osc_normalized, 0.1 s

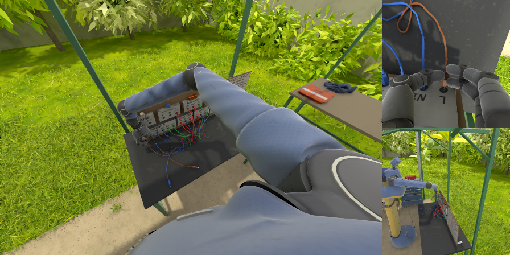R 790 59 87, 6 -7 -100, -11 99 -8, 1, tips 0 -14 159, 15 8 160, -15 11 160. Base. Head -23 49. Camera 131 -34 911, 60 -26 -76, -40 -92 0

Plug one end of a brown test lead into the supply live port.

[0.018, 0.002, 0.006, 0.000, 0.000, 0.000, 1.00, 0.000, 0.000, 0.000, 0.000, 0.000, 0.000, 0.000, 0.000, 0.000, 0.000, 0.000, 0.000, 0.000, 0.000]
